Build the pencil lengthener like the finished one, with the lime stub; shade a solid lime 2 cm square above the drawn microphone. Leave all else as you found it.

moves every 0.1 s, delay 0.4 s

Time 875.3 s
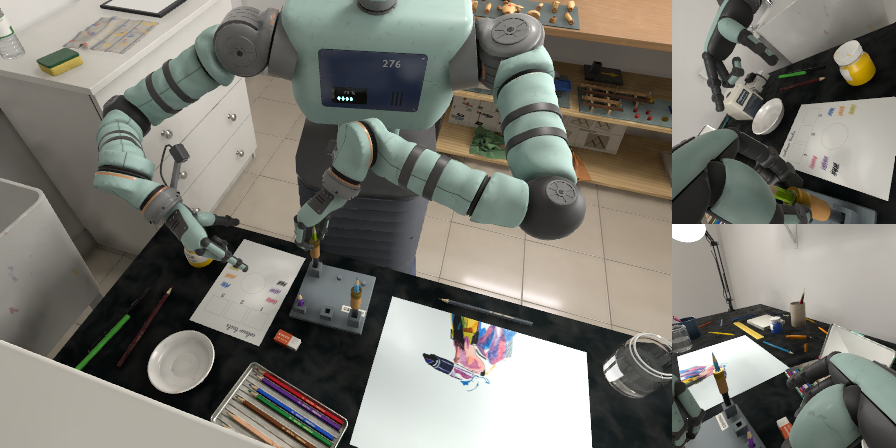C550 R460636353574564520526500403061t513489603i513589604m505536562e394628433 L490650366500600500580500560013t513476605i520450606m505449606e575608346

L501499501500552500500t500494499m500504499e522498501
L501499501500550501500t500495499i500504499m500503499
L500498501501532502500t499499500i499501500m500501500
Lt499501500i499498500m500499500
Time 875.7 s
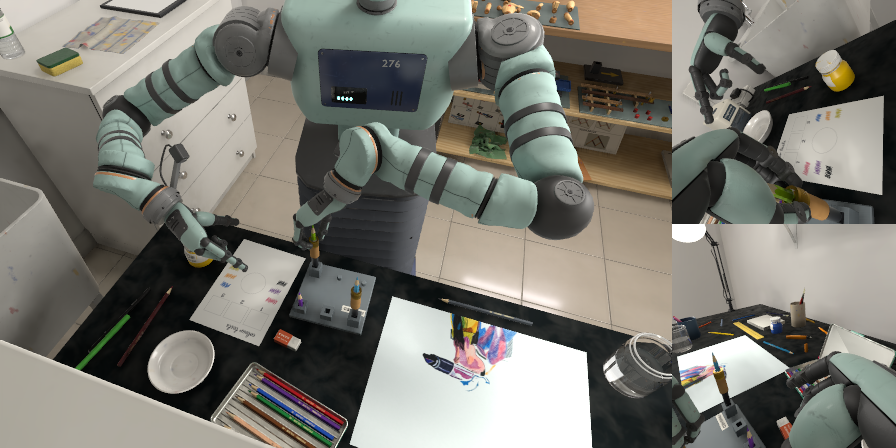C550 R460636353574564520526500403061t513489603i513589604m505536562e394628433 L490650366501600500592499539012t513473604i520450606m505448605e578608346

L501498500500502500500t498502500i499497500m500498500
Lt498502500i500497500m500497500
Lt499503500i500497500m500497500
Lt499505500i500493500m500495500
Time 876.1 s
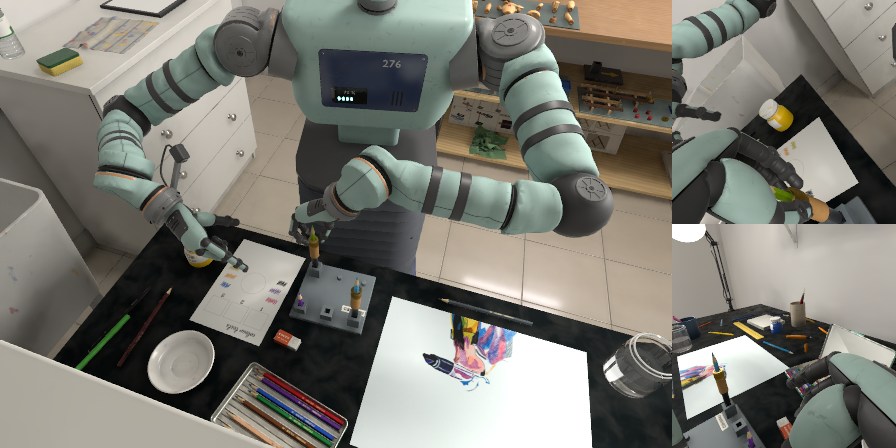C550 R460636353574564520526500403061t513489603i513589604m505536562e394628433 L490650366500600500599500483011t515474605i520451606m505449606e584607346

Lt499503500
hold
Lt500501500
hold
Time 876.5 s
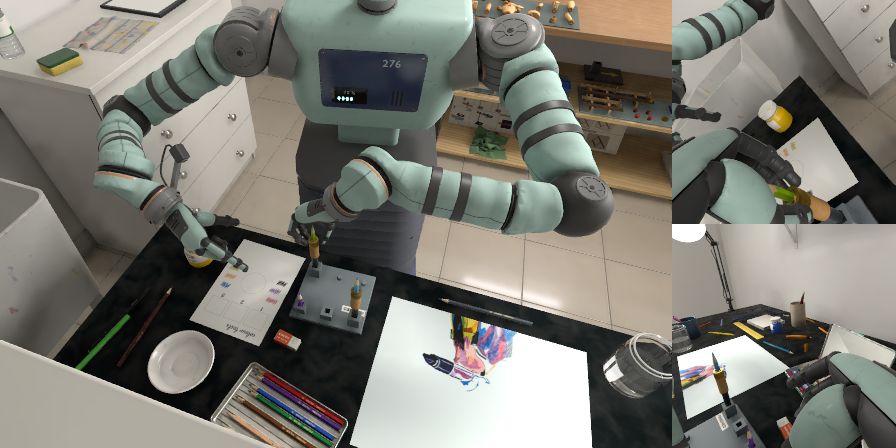C550 R460636353574564520526500403061t513489603i513589604m505536562e394628433 L490650366500600500598500482018t514477605i520447606m505445606e584607346

hold
L501490498506497502500t500504500i500496500m500496500
L502479494514494504500t500505500
L502471490520492505500
L502466488523490506500
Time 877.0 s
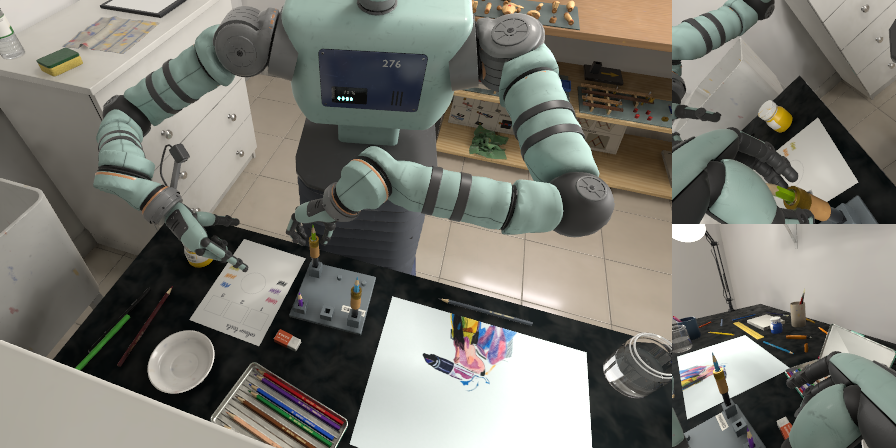C550 R460636353574564520526500403061t513489603i513589604m505536562e394628433 L490650366500600500598500482025t513479605i520442606m505442606e584607346

L502465488524489507500
L502466489524490507500
L502467489523490506500
L502469490523490506500
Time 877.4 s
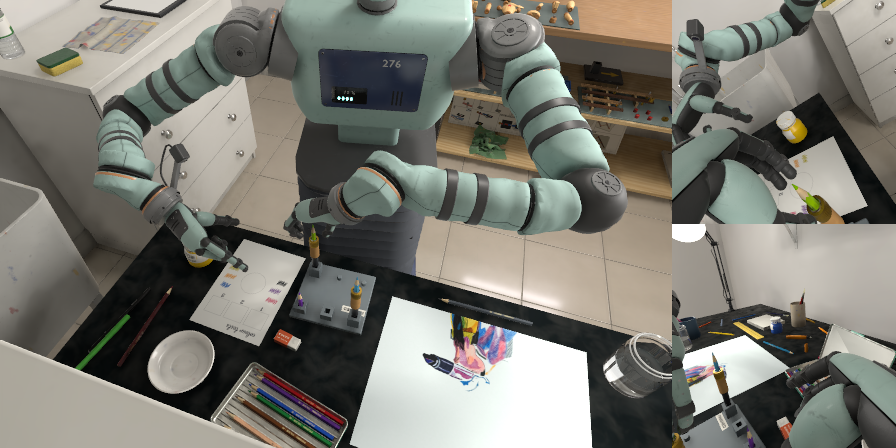C550 R460636353574564520526500403061t513489603i513589604m505536562e394628433 L490640364494597522599508493033t513484605i520438606m505438606e588605346

L503475492524490507500
L504485494525489507500
L506504499525489507500
L507521503523490506500
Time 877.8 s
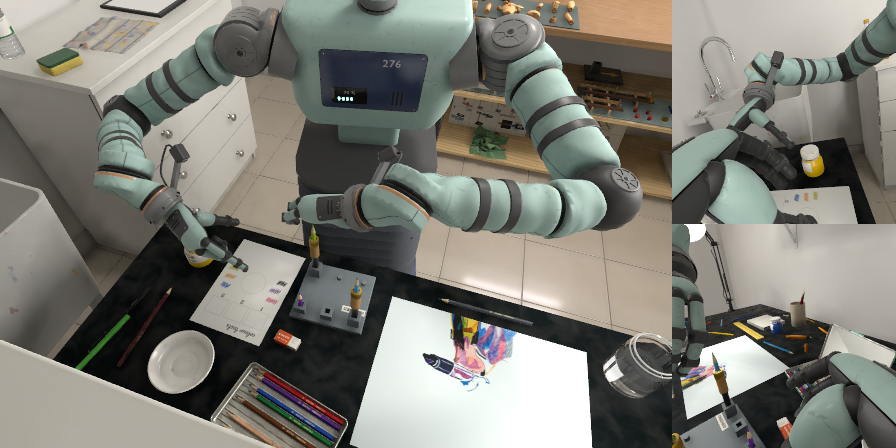C550 R460636353574564520526500403061t513489603i513589604m505536562e394628433 L490625359480582553598516513034t513484605i520438606m505438606e593604346

L507530506522490506500
L507533507523490506500
L508534507523491506500
L508535508522491506500
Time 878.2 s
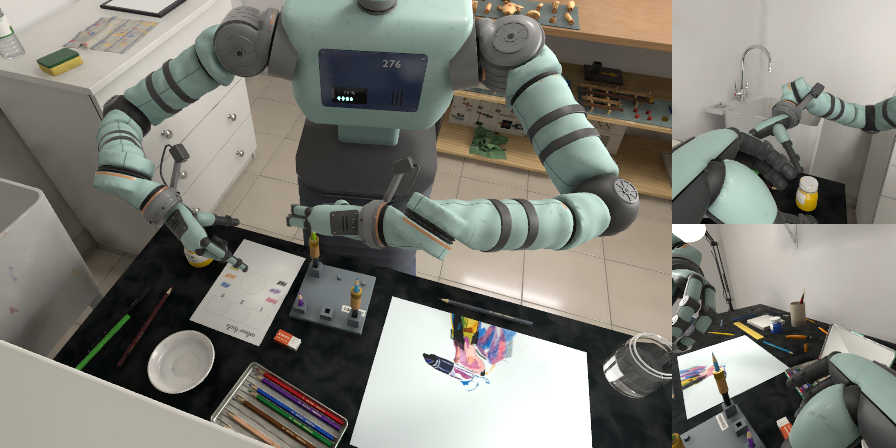C550 R460636353574564520526500403061t513489603i513589604m505536562e394628433 L491623358463555575593515535034t513484605i520438606m505438606e598612350

L507536508523490507500
L507536508524489507500
L507532508521491505500
L505524507515493504500
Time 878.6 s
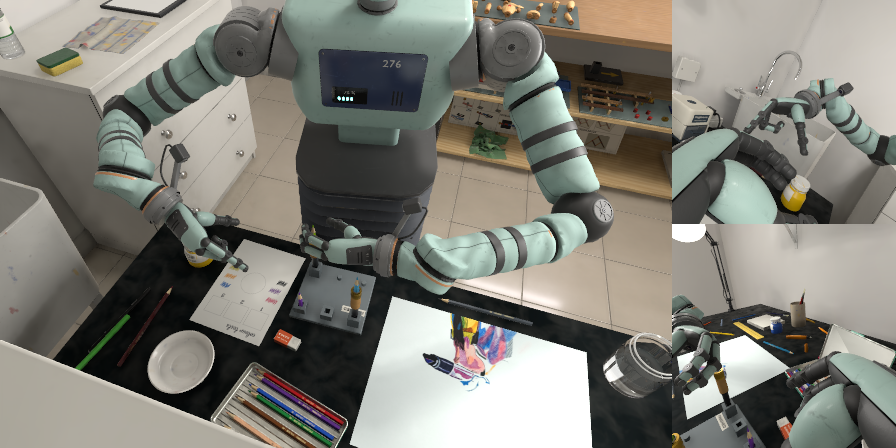C550 R460636353574564520526500403061t513489603i513589604m505536562e394628433 L494638361446520582584506554034t513484605i520438606m505438606e605636365

L503512504508496502500
hold
L501500501500500500500
hold
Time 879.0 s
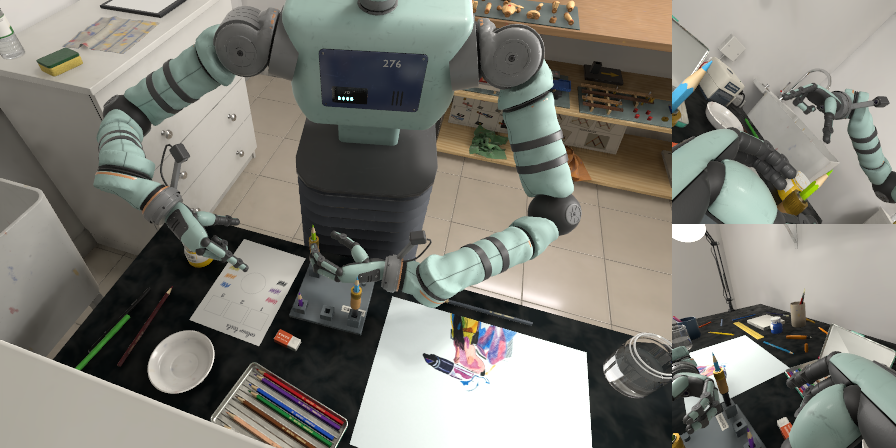C550 R460636353574564520526500403061t513489603i513589604m505536562e394628433 L496651363436492576577494564034t513484605i520438606m505438606e606648379

L500498501i500499500
Lt513495500i501492500m500496501
Lt533478494i502473496m500478502
Lt543460481i502454486m500458497
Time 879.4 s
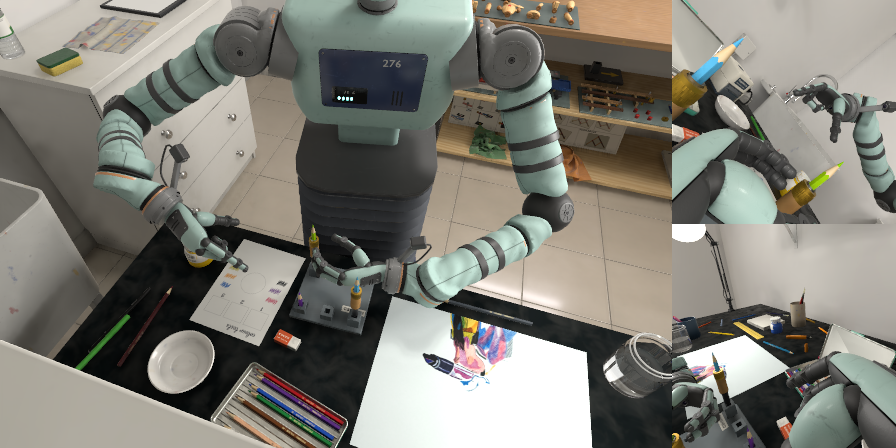C550 R460636353574564520526500403061t513489603i513589604m505536562e394628433 L496653364434488574575492566034t513484605i520438606m505438606e606651384

Lt532447467i502455480m499446485
Lt503445461i501468479m498459482
Lt488462473i500485487m498475483
Lt487481486i500497497m499493495
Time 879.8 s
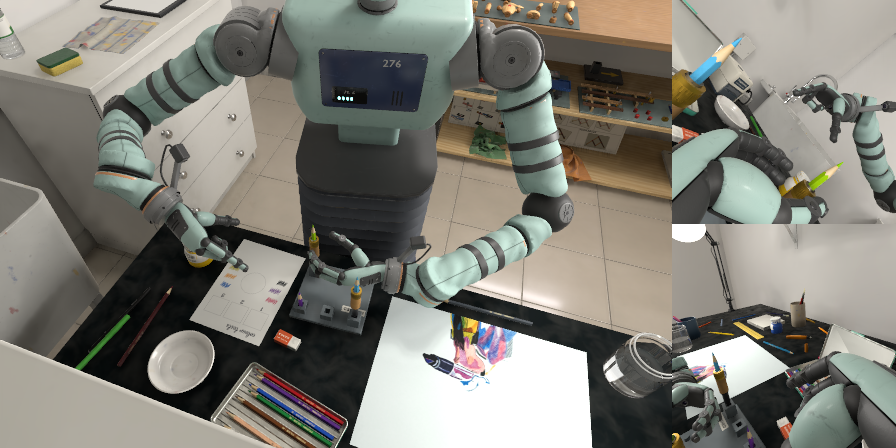C550 R460636353574564520526500403061t513489603i513589604m505536562e394628433 L496653364434488574575492566038t535474604i521421605m505425608e605651383

Lt493496498i499508506m500502502
Lt501501501i498526512m500519510
Lt503504503i498541507m500538510
Lt504504504i498539499m500545500
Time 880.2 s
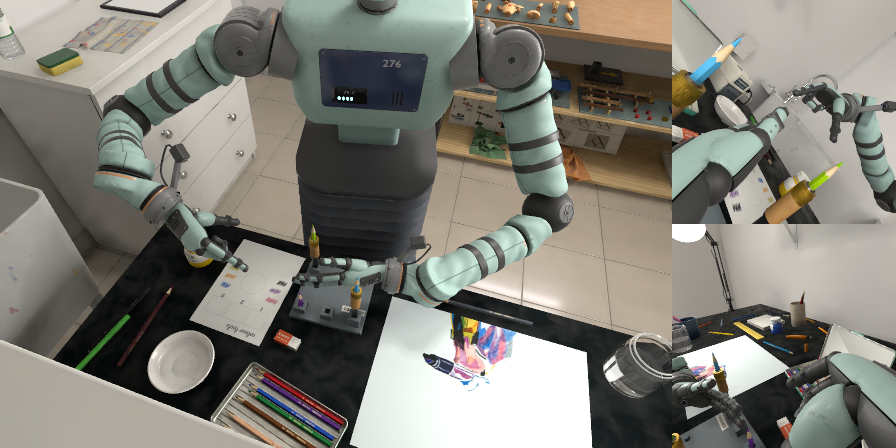C550 R460636353574564520526500403061t513489603i513589604m505536562e394628433 L496653364434488574575492566025t552416564i522381583m504376590e605651383

Lt503504503i499526493m500535493
Lt504503501
Lt502502501
hold
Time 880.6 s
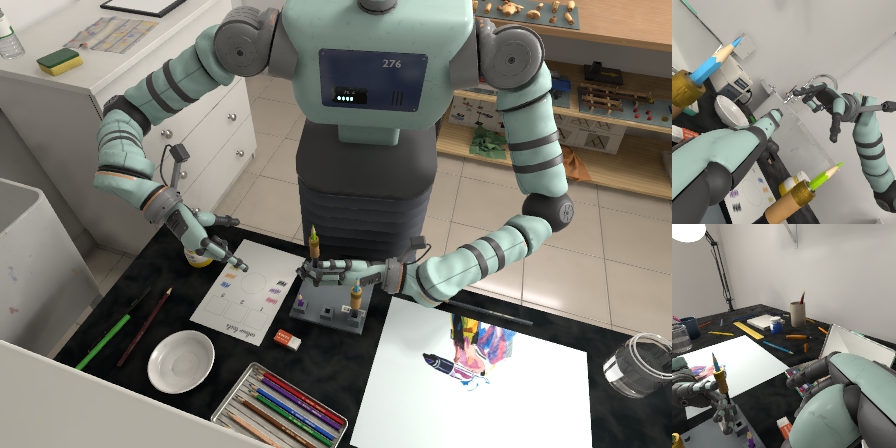C550 R460636353574564520526500403061t513489603i513589604m505536562e394628433 L496653364434488574575492566000t550416565i520415595m504403601e605651383

L500499502500501500500
L493499507500504500500
L485500512500508500500
L480500516500511500500e477504491
L480501520500513500500e474507495
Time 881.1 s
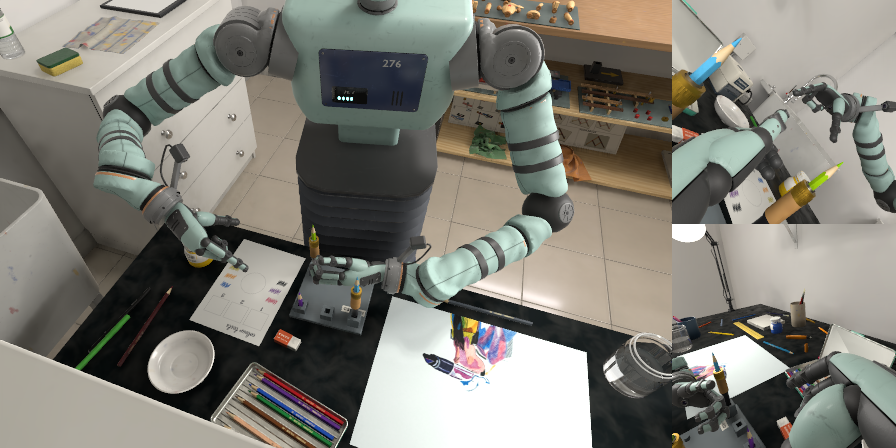C550 R460636353574564520526500403061t513489603i513589604m505536562e394628433 L496653364434488574575492566000t554419567i519432588m504429593e605651383

L489500519500511500500e482505498
L499499515500508500500
L504499512500505500500
L505500509500504500500
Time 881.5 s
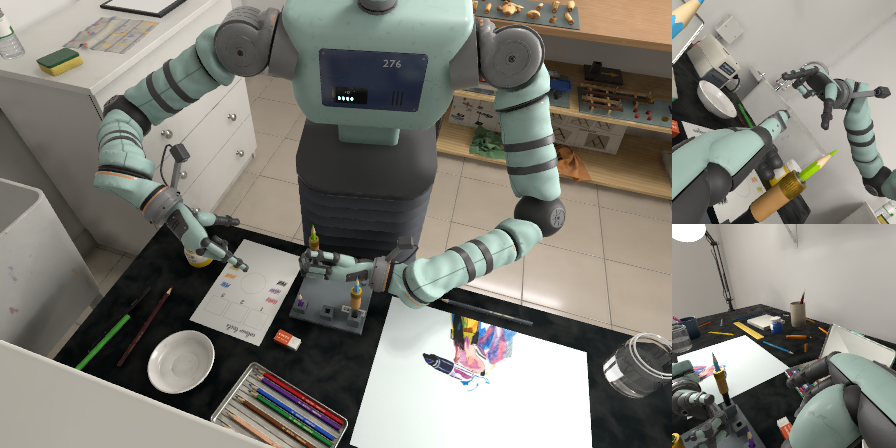C550 R460636353574564520526500403061t513489603i513589604m505536562e394628433 L491653369443488581582492557000t554419567i519432588m504429593e599652381

L504499505
L502499502
hold
Li500507497m500507497
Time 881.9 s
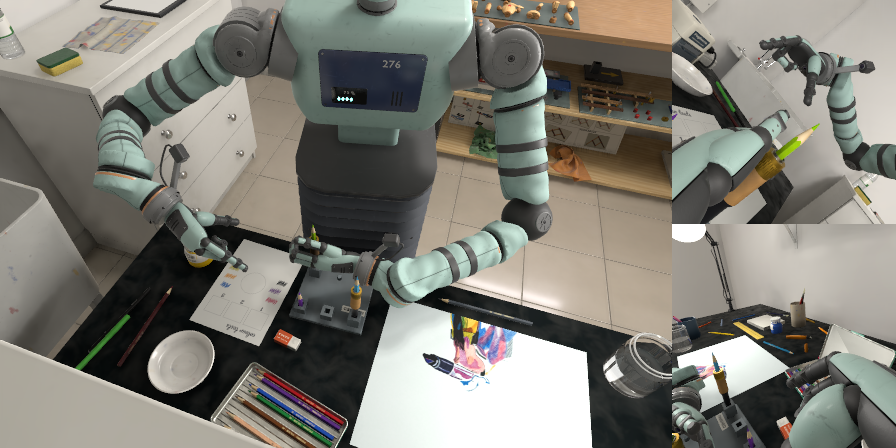C550 R460636353574564520526500403061t513489603i513589604m505536562e394628433 L489654376454488588589492546000t554419567i519432588m504429593e595653381

Li499511494m500512494
Li499511494m500512493
Li500509493m500511492
Li500508492m500509492
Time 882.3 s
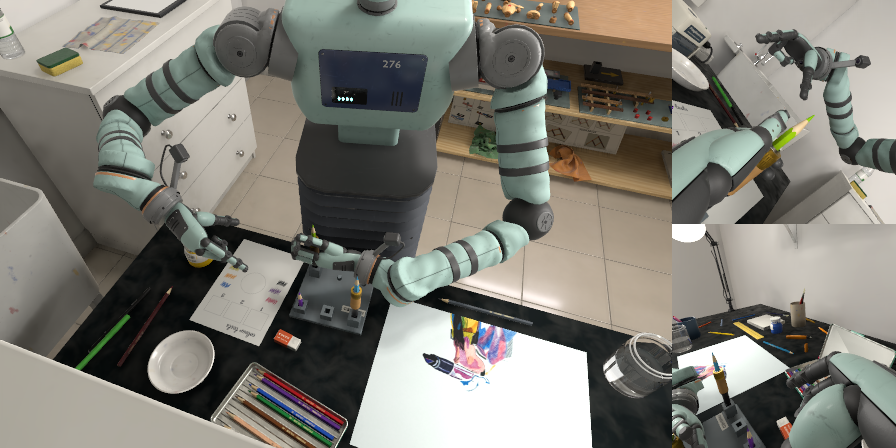C550 R460636353574564520526500403061t513489603i513589604m505536562e394628433 L489654377455488589589492544000t554419567i519433588m504430593e595653381

Li500507492m500508491
Li500506492m501507491
Li500505491m501506491
Li500505491m500506490
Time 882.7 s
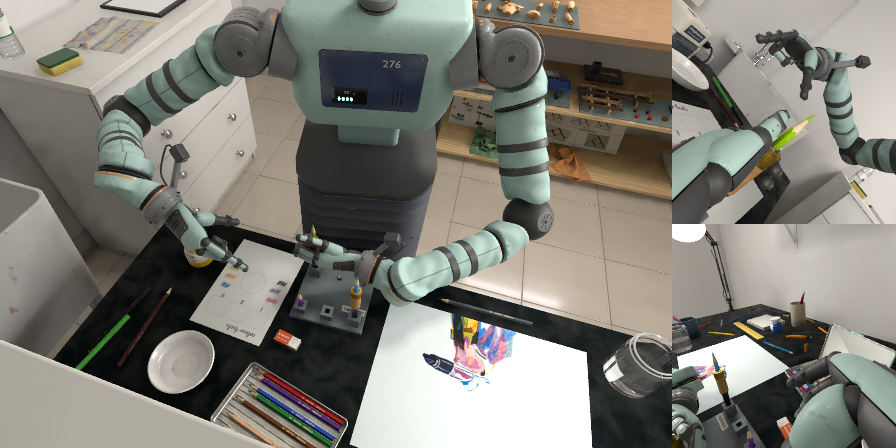C550 R460636353574564520526500403061t513489603i513589604m505536562e394628433 L489654377455488589589492544000t554419567i519446580m504444584e595653381

Li500499502m500506490
Lm500505490
Li500500499m500500499
Li500501499m500500499
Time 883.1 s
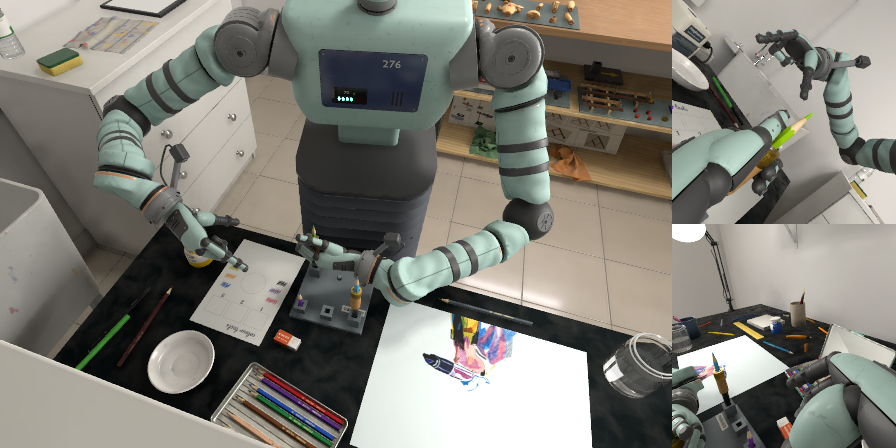C550 R460636353574564520526500403061t513489603i513589604m505536562e394628433 L489654377455488589589492544000t554419567i519453569m504453573e595653381

Li500501498m500500499
Li500501497
Li500502496m500501497
Lm500500497
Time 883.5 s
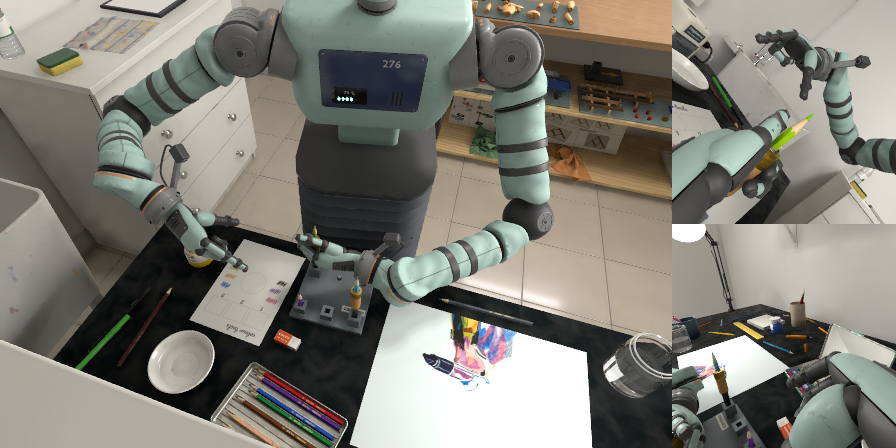C550 R460636353574564520526500403061t513489603i513589604m505536562e394628433 L489654377455488589590492544000t554419567i519454570m504457565e595653381

Li500502496m500501496
L501499501
Li500501496m500500496
L501498500i500501496m500500496
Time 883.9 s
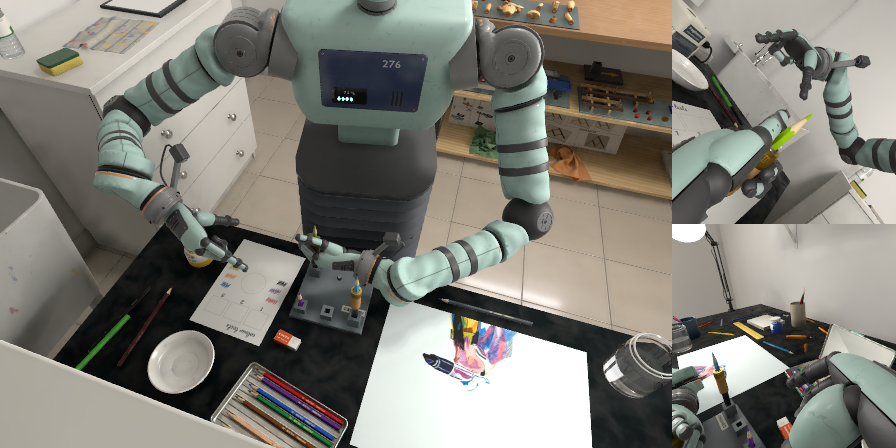C550 R460636353574564520526500403061t513489603i513589604m505536562e394628433 L489654377456488589590492544000t554419567i519456568m504457562e595653381

L501498500
L501499501i500501496m500500497
L501499501m500500497
Li500501496m500500497
L501499500m500500497
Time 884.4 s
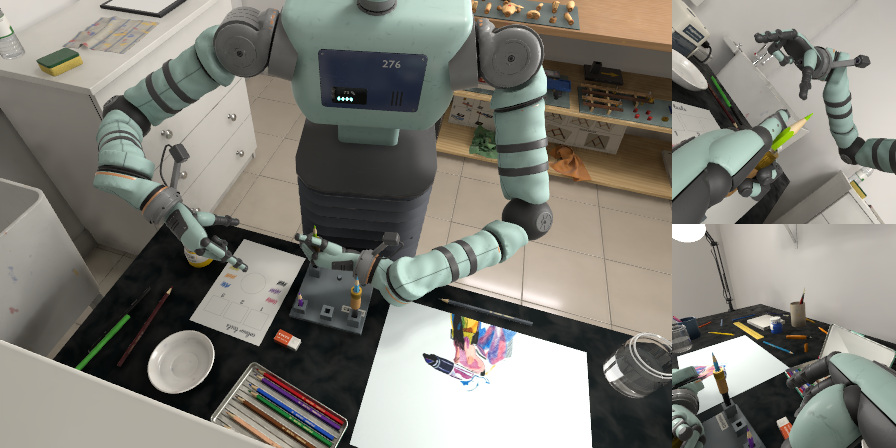C550 R460636353574564520526500403061t513489603i513589604m505536562e394628433 L489654377456488589590492544000t554420567i519458564m504458559e595653381

Li500501496m500500497
L501499501m500500497
Lm500500497
L501499501i500500496m500500497
L501498500500500500500i500500496m500500497
L501499500m500500497
L501499501i501500496m500500497
Lm500500497
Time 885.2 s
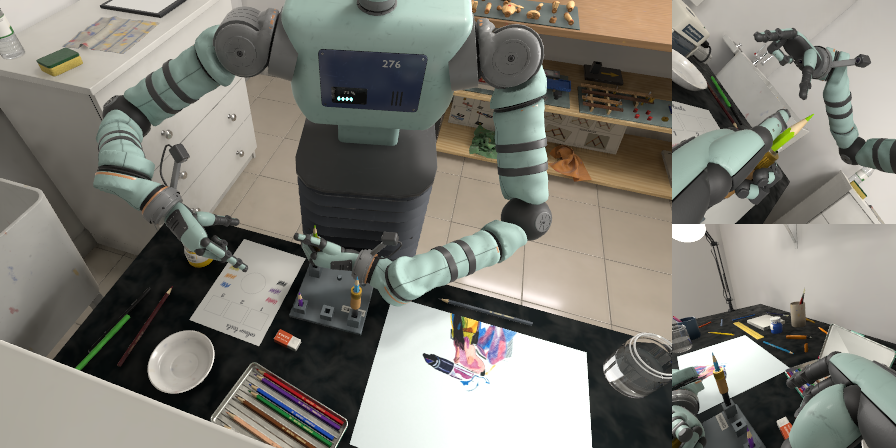C550 R460636353574564520526500403061t513489603i513589604m505536562e394628433 L488654377456488589590492544000t555420567i518461560m504460556e595653381

L501498500i500500496m500499497
L501495500m500499497
L501492501i500500496m500499497
L501487501m500499497
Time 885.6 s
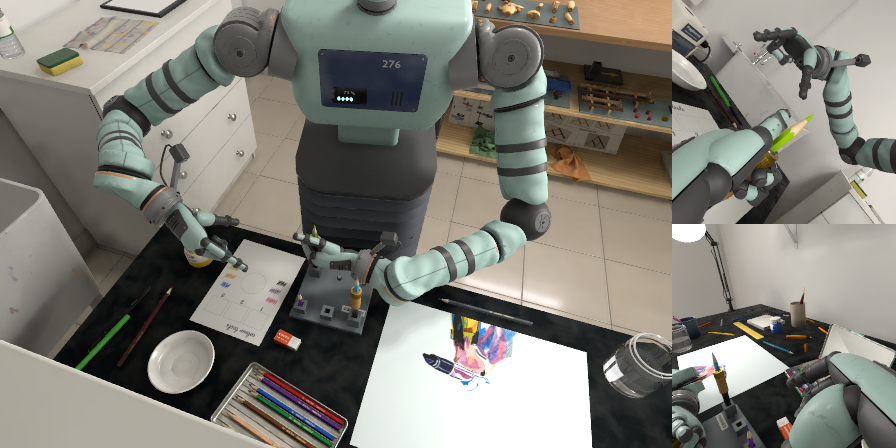C550 R460636353574564520526500403061t513489603i513589604m505536562e394628433 L488654377456488589590492544000t555420567i519463558m504461555e594653380

L501485501m500499497
L500484501i500500496m500499497
L500484501m500499497
L500486501m500499497
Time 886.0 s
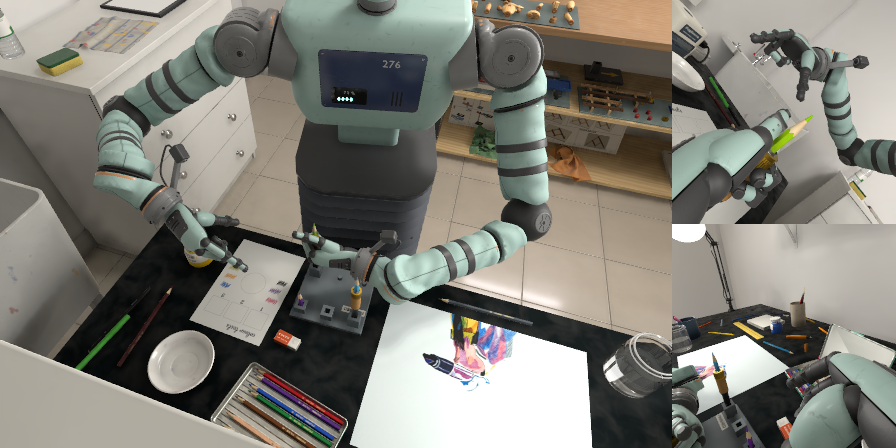C550 R460636353574564520526500403061t513489603i513589604m505536562e394628433 L488652377456488589590492544000t555420567i518463557m504462553e594653380

L501490501i500500497m500499497
L501494501i500500497m500499497
L501498501i500500497m500499497
Li500499497m500499497
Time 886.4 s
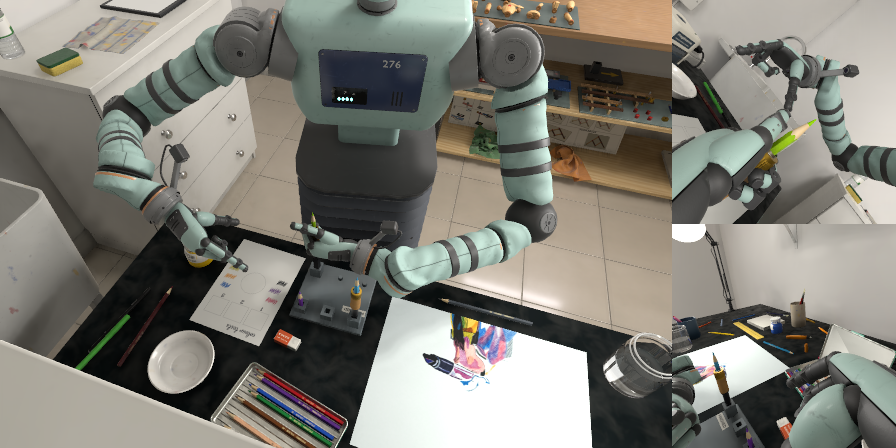C550 R460636353574564520526500403061t513489603i513589604m505536562e394628433 L487646377455487589590492544000t555420567i518465555m504463551e595651378

Li501499496m500499497
hold
Li500499497m500498497
Li500499497m500498498
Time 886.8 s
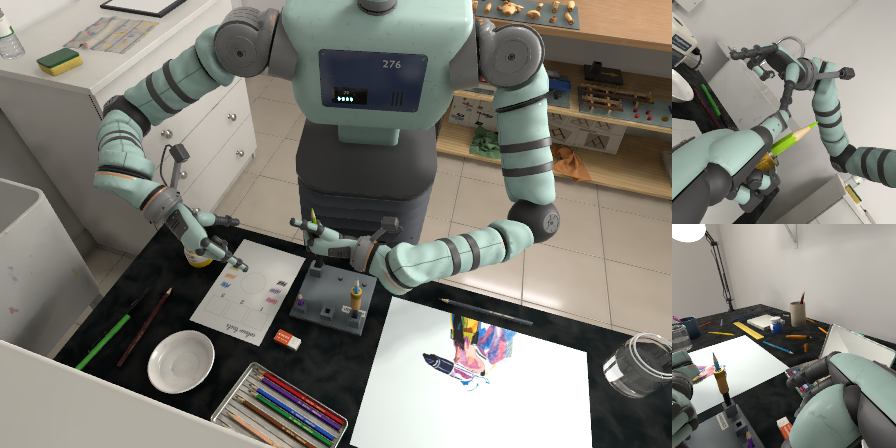C550 R460636353574564520526500403061t513489603i513589604m505536562e394628433 L488644377456488589590492544000t555420567i518466554m504464548e596650377

Li500499497
Li500499497
hold
hold
